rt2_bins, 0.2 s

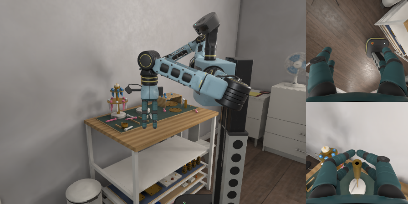R 458 -557 361, 88 -30 -37, -33 -95 0, 1, tips 19 -11 129, 19 6 127, -19 17 131, -19 -17 131. L 374 429 316, 0 0 -100, 0 -100 0, 112, tips 19 66 131, 19 -66 131, -19 -66 131, -19 66 131. Base. Camera 357 1202 606, 1 -96 -28, -100 -1 0

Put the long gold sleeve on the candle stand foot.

0 127 128 122 128 128 128 228 128 129 127 128 126 127 128 127 127 128 129 127 128 128 128 128 128 128 0 128 128 128 128 128 128 128 128 128 128 128 128 128 128 128
